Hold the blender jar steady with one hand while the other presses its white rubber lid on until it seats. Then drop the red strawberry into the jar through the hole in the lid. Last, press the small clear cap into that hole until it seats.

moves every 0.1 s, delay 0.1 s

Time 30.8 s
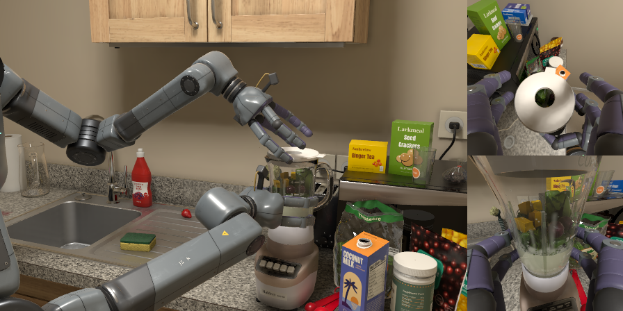C513 R535592516561521577578500438099t522440676i522558676m478555676r478444676e426593385 L538554517575563480475500403125t522572676i522428676m478427676r478573676e401564568

L500494500t500490500i500510500m500509500r500490500
Rt500534496m500451489r500550489 L500494500t500487500i500512500m500512500r500487500
L500494500t500490500i500512500m500512500r500487500
L500495500t500495500i500505500m500505500r500494500
Lt500497500i500505500m500505500r500495500
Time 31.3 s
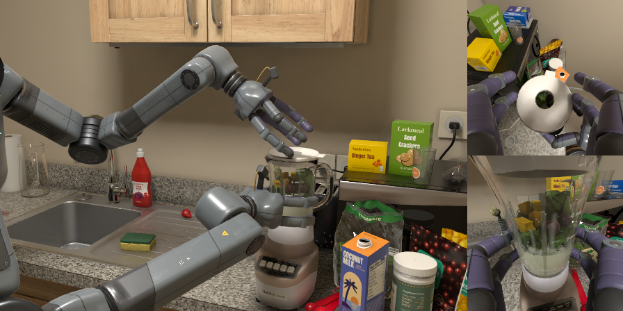C513 R535592516561521577578500438099t522440676i522558676m478555676r478444676e426593385 L539551517575563480475500403103t522561676i522438676m478438676r478561676e402563568

Lt500499500i500501500m500501500r500499500
Lt500500501i500512500m500512500r500488500
Lt500501500i500503500m500502500r500497500
Lt500497500i500503500m500504500r500497500
Lt500496500i500499500
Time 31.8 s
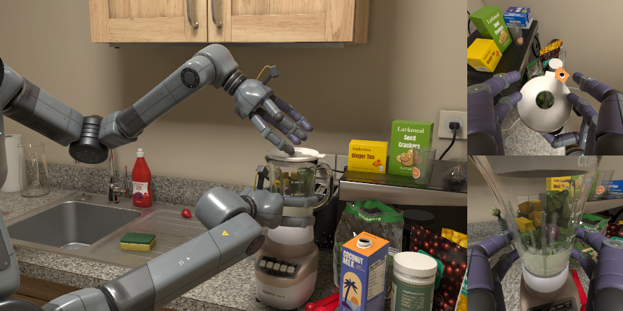C513 R535592516561521577578500438099t522440676i522558676m478555676r478444676e426593385 L539550517575563480475500403092t522559676i522447676m478446676r478552676e403562567

Lt500495500
Lt500492499i500513499m500513499r500487499
Lt500499500i500500501m500501500r500501500
L500502500t500501500i500498500r500502500
L500505500t500502500
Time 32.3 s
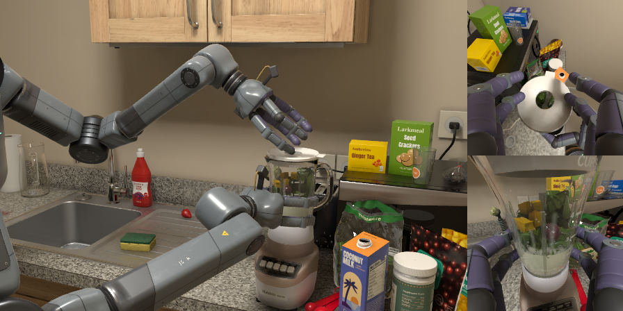C513 R535592516561521577578500438099t522440676i522558676m478555676r478444676e426593385 L539550517575563480474500403079t522551676i522453676m478452676r478547675e403562568

L500506500
L499506500
L499508500500500500500m500498500r500502500
L500511500
L500513500m500498500r500503501
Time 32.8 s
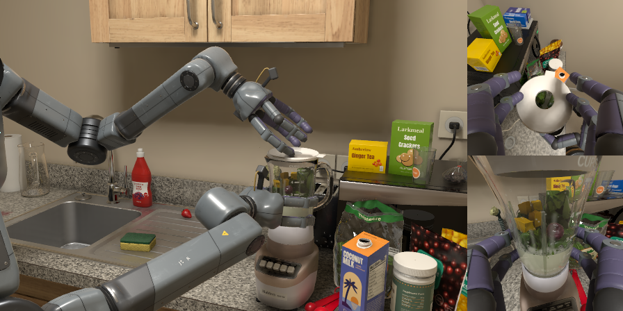C513 R535592516561521577578500438099t522440676i522558676m478555676r478444676e426593385 L539551517576562480474500403087t522553676i522446676m478447676r478552675e402563567

L500515501
L501517501r500504501
L501519500
L501522500
L501524500m500498501r500505501
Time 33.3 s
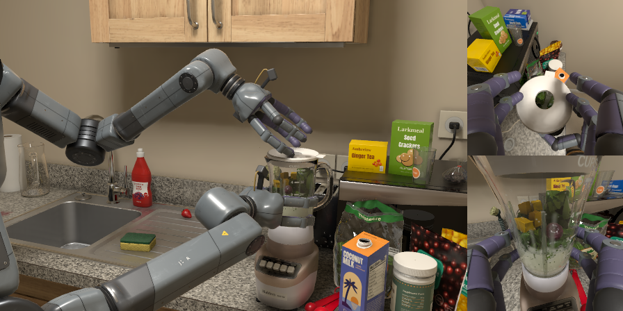C513 R535592516561521577578500438099t522440676i522558676m478555676r478444676e426593385 L538552517577560480474500403087t522553676i522446676m478447675r478552675e401564567

R502501500500500500500 L502501500500500501500m500498501
L502501500500500502500
Lm500498501r500504501
Lm500500501r500499500
Lm500499500r500498499
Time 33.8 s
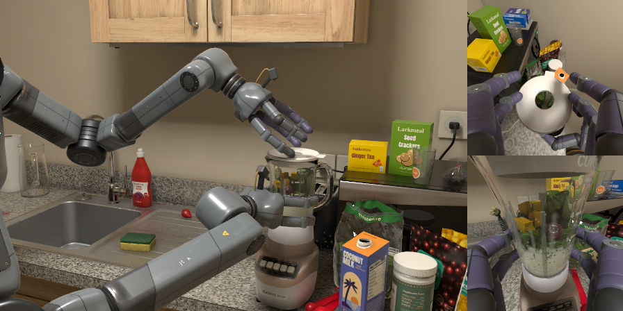C513 R535592516561521577578500438099t522440676i522558676m478555676r478444676e426593385 L539551517577561480474500403087t522553676i522446676m478446676r478556676e401564567

R501501500 Lm500500499r500497499
L500500501500500501500t500496500i500503500m500502499r500501499
L498489503500500502500t500488500i500512500m500511500r500501500
L495476507t500488500i500512500m500512500
L485474517500499501500t500488500i500512500m500512500
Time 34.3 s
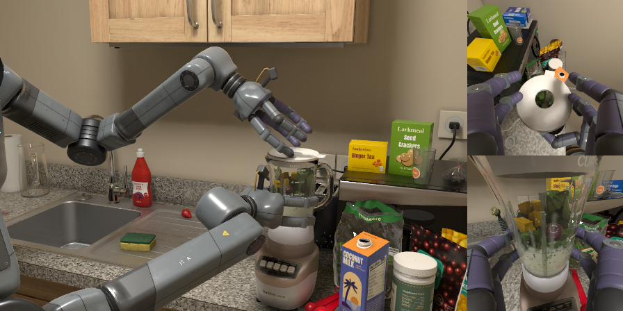C513 R535592516561521577578500438099t522440676i522558676m478555676r478444676e426593385 L538550517576562480474500403080t522549676i522449676m478448676r478556676e402563567

L474482529t500495500i500505500m500511500e481494519
L468495536500498501500t500496500i500505500m500505500e469499523
R500501501 L466508539500498501500t500497500i500505500m500505500e461503521
L469518539500498502500t500494499i500510498m500508498r500489500
L473522539500498502500t500498500i500502500m500502500r500497500
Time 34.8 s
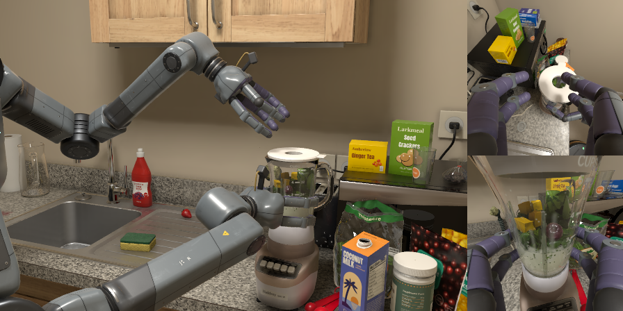C513 R535592516561521577578500438099t522440676i522558676m478555676r478444676e426593385 L525544533575563482477500403056t522537676i522461676m478462676r478557676e391562577

L474525539500498502500i500501500m500501500r500490500
L474524540500498501500i500498501m500498501r500488500
L473524540500498502500
L473523540501498502500r500489500e457493512
L474523540501497502500t500490498i500515497m500515497r500488498e458490510
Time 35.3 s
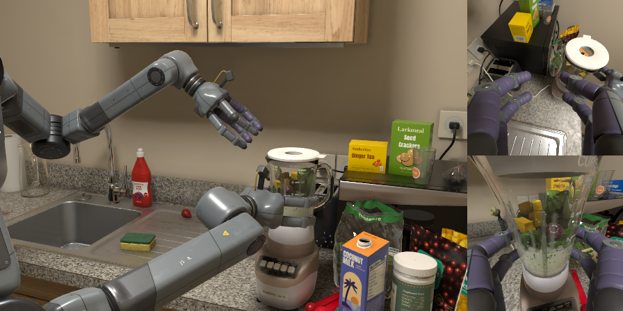C513 R535592516561521577578500438099t522440676i522558676m478555676r478444676e426592385 L510556555574565485480499402051t522535676i522465676m478465676r478542676e367563584

L474523540500497502500t500501500i500499500m500499500r500496500e459489507
R500501500 L474523540500497502500i500498500m500498500
L474524540500497502500t500506501
L474524540501498502500
L474523540501498502500
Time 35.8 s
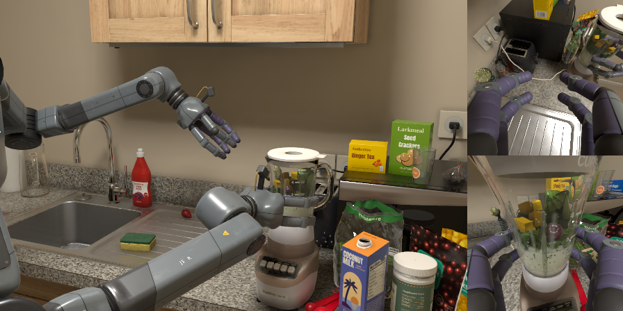C513 R535592516561521577578500438099t522440676i522558676m478555676r478444676e426592385 L496569577573567489486499401050t522535676i522466675m478466675r478535676e345557588

L474523539500497502500
L474524539500497502500
L474525540501497502500
L474525539501497502500
L474525539500497502500
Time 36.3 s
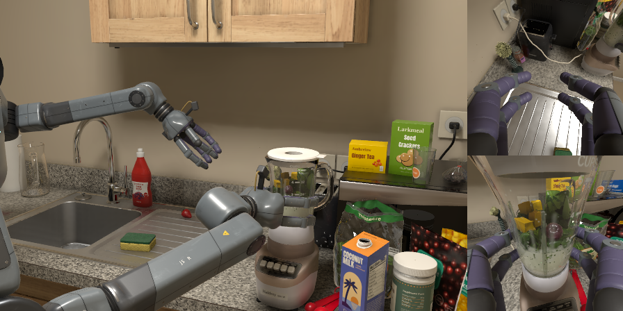C513 R535592516561521577578500438099t522440676i522558676m478555676r478444676e426592385 L482582599572569493490500401051t522536676i522465675m478465675r478535676e329552587

L475525539500497502500
L475526539
L475527539501498502500
L476528538501497502500e493501497
L477529538e496501498
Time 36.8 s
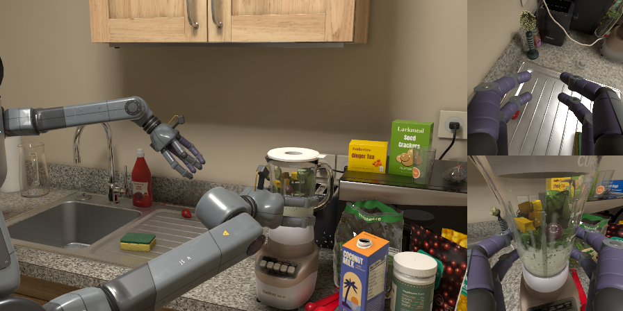C513 R535592516561521577578500438099t522440676i522558676m478555676r478444676e426592385 L469596621570571496494500400051t522536676i522465675m478465675r478535676e322554583

L477530537500498502500
L478531536500497502500
L481534533
L484535530
L490531521
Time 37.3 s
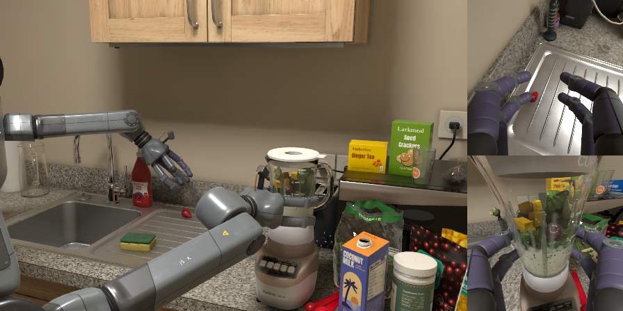C513 R535592516561521577578500438099t522440676i522558676m478555676r478444676e426593385 L457613641569573498498500400051t522536676i522465675m478465675r478535676e322556582

L496525511
L500515504
hold
hold
hold
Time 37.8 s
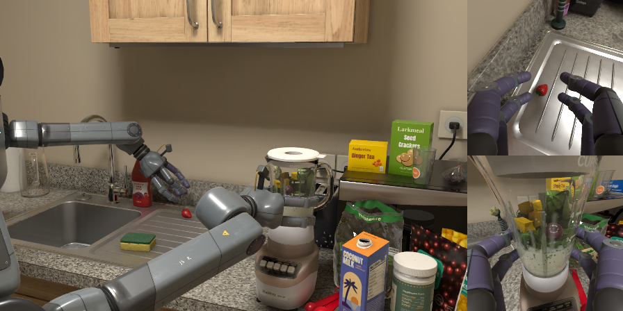C513 R535592516561521577578500438099t522440676i522558676m478555676r478444676e426593385 L454624647569573498498500400051t522536676i522465675m478465675r478535676e325559581

L507510502t500497500i500502500m500502500r500497500
L514520504t500498500i500503500m500503500r500496500
L516523504500500499500t500495499i500507499m500507499r500492498
L513520503t500499500i500501500m500501500r500499500
L509517502t500496499i500505499m500505499r500495499
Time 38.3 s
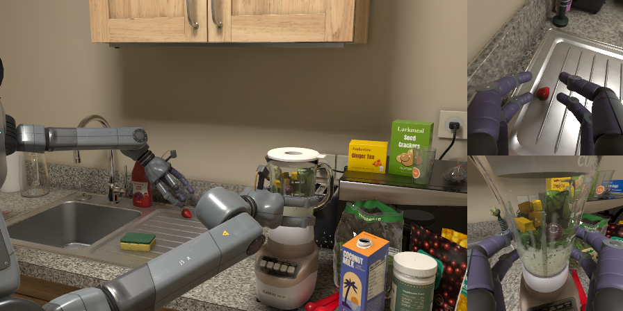C513 R535592516561521577578500438099t522440676i522558676m478555676r478444676e426593385 L459631648569573498498500400046t522533676i522468675m478468675r478532676e331562581

L505515502t500500501i500498501m500498501r500502501
L503515501
L502514500m500498501
L500508500
L500502500
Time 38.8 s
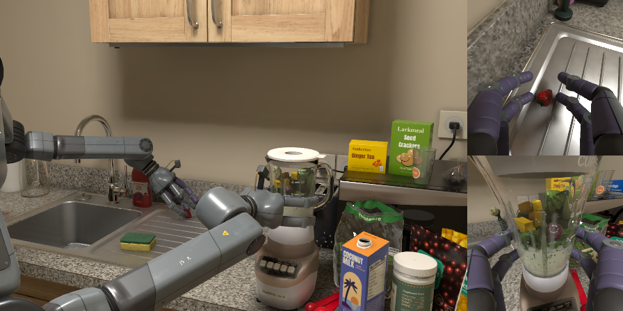C513 R535592516561521577578500438099t522440676i522558676m478555676r478444676e426593385 L462639649569572499498500400044t522532676i522468676m478468676r478531676e337566580

hold
Lt500495500i500504500m500504500r500496500
Li500510500m500505500r500495500
Lt500495500i500505500m500505500
Lt500495500i500505500m500505500r500495500
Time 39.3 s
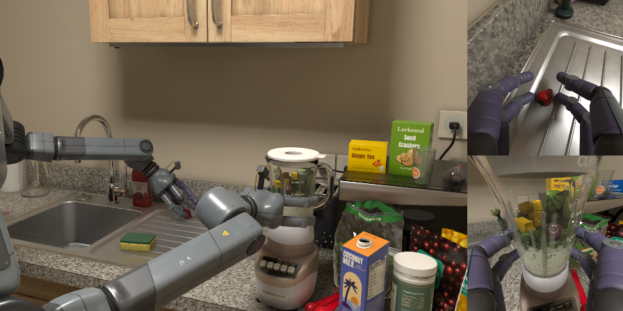C513 R535592516561521577578500438099t522440676i522558676m478555676r478444676e426593385 L462640649569572499498500400037t522528676i522471676m478471676r478529676e337566580

Lt500495500i500503500m500505500r500495500
Lm500505500
Lt500498499i500505499m500504499r500496499
Lt500497498i500507497m500507497r500493497
Lt500499500i500501500m500503500r500497500
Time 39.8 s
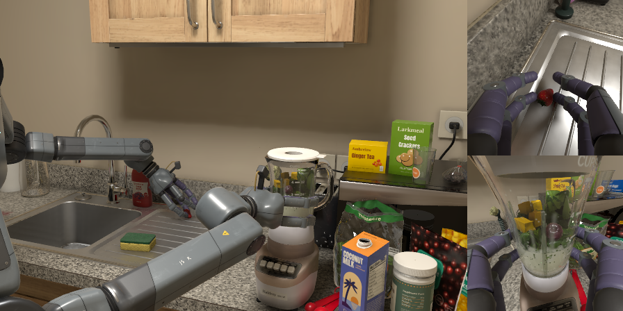C513 R535592516561521577578500438099t522440676i522558676m478555676r478444676e426593385 L462640649569572499498500400025t522522676i522478676m478475676r478525676e337566580

L500496500t500501501i500498501m500503500r500497500
L501491499r500496500
L502481497m500504500e491491504
L503472493m500505499e487487506
L507463484r500495499
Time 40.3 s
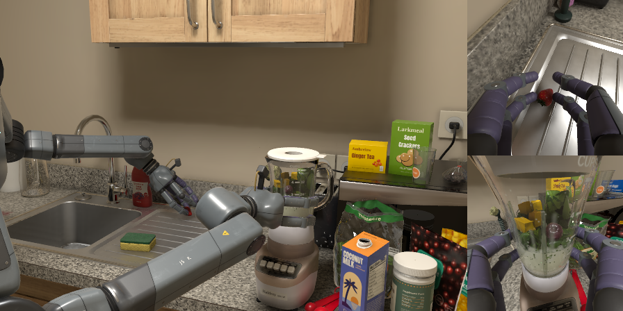C513 R535592516561521577578500438099t522440676i522558676m478555676r478444676e426593385 L462636649569572499498500400024t522522676i522478676m478475677r478524676e335565581

L511460474500501501500m500506498
L515462466500502501500
L517465463500503501500m500506498r500494499
L517469461m500506498
L517470459500502501500
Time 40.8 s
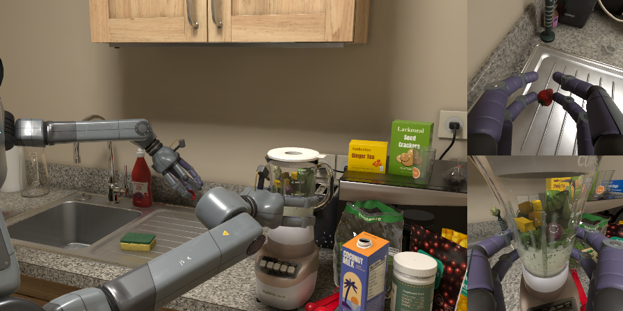C513 R535592516561521577578500438099t522440676i522558676m478555676r478444676e426593385 L468616634568573498496501400025t522522676i522478676m478476677r478524677e328558583

L518472458500503501500m500507498
L518472458r500493498
L518473457500503500500
L518473457500503501500e508496505
L518473457499503501500m500507497r500492497e511496506
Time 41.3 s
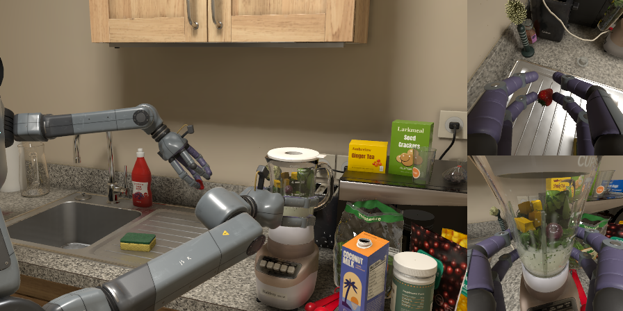C513 R535592516561521577578500438099t522440676i522558676m478555676r478444676e426593385 L477600611567574496492501400025t522522676i522478676m478477676r478524677e328556584

L517473457499503501500m500508497
L516473457500503501500
L516472457500502501500r500492497
L517472457500502501500
L517471458500503501500m500509498
